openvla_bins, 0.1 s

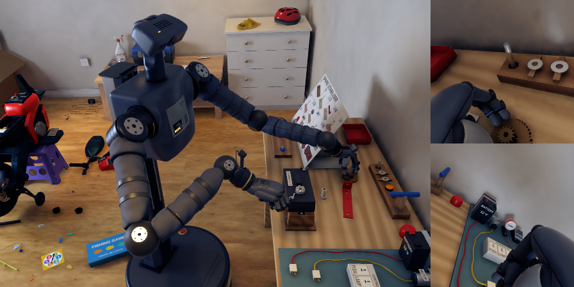R 202 203 1112, 38 82 44, 88 -18 -44, 0, tips 21 44 80, 17 47 124, 6 44 74, -10 40 67, -22 39 60. L 563 125 1488, 25 91 34, -75 40 -53, 38, tips 15 -20 124, 24 -74 125, 6 -73 125, -10 -40 66, -21 -39 59. Base. Camera 990, -6 -83 -56

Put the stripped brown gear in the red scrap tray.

128 128 128 128 128 128 0 128 128 128 128 128 128 128 128 128 128 128 128 128 128 128 128 128 128 128 128 128 97 128 126 128 128 130 128 128 129 128 128 128 128 128 128 128 128 128 128
